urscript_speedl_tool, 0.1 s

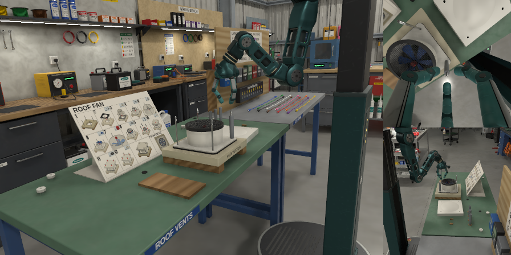R 139 201 1177, 1 100 3, 99 -1 -16, 34, tips 0 -25 153, 22 13 153, -22 13 152. Base. Camera 1233, -2 26 97, 100 6 0

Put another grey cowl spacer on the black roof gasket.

speedl(in_tool([0.128, -0.070, 0.028, 0.06, -0.05, 0.50]), a=5)
rq_move(196)
set_thumb([0.000, 0.000, 0.000])
set_index([0.000, 0.000, 0.000])
set_middle([0.000, 0.000, 0.000])
set_base([0.000, 0.000, 0.00])
